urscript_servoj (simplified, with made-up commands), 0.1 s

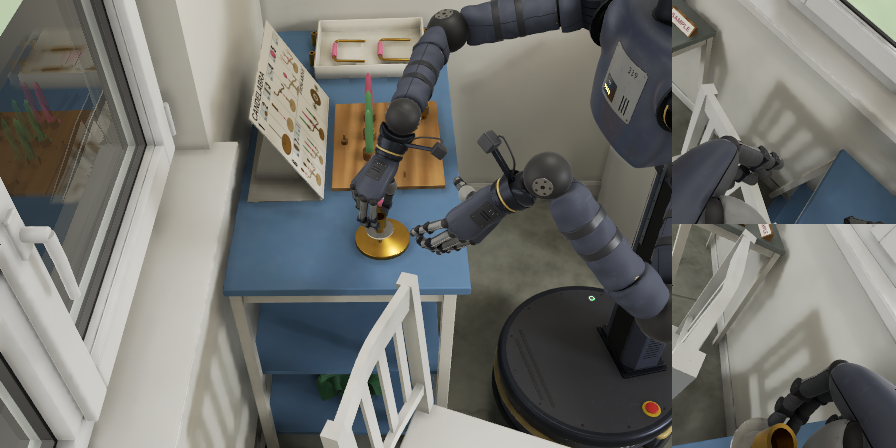R joints 75 20 -84 82 61 -55 26, 616 16 187, 0 -1 -100, 77 64 0, 23, tips 14 26 124, 24 64 125, 7 64 125, -10 40 63, -21 40 56. L joints 43 47 -14 118 63 -89 102, 552 218 394, 25 -80 -55, -75 -52 42, 96, tips 15 12 123, 21 -106 124, 4 -106 125, -13 -107 122, -28 -104 102. Torso joints 770. Base. Camera 843 1122 1332, -9 -69 -72, -98 18 -6
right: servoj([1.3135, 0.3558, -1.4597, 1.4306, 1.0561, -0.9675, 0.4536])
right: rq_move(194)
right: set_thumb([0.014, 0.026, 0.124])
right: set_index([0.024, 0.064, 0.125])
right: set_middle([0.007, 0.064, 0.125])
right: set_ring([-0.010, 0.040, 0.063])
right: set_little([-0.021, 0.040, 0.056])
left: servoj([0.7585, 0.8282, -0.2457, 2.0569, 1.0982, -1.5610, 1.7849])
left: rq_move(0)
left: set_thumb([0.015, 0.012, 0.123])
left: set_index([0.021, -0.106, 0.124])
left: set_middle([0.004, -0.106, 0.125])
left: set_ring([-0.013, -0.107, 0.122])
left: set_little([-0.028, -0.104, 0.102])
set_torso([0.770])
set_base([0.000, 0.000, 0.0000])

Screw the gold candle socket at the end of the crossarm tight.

right: servoj([1.3030, 0.2986, -1.4628, 1.4816, 0.7892, -1.1863, 0.9767])
right: rq_move(234)
right: set_thumb([0.016, 0.037, 0.122])
right: set_index([0.023, 0.057, 0.124])
right: set_middle([0.006, 0.058, 0.123])
right: set_ring([-0.010, 0.040, 0.061])
right: set_little([-0.020, 0.039, 0.055])
left: servoj([0.7569, 0.8292, -0.2446, 2.0578, 1.0984, -1.5604, 1.7847])
set_base([0.000, 0.000, 0.0001])
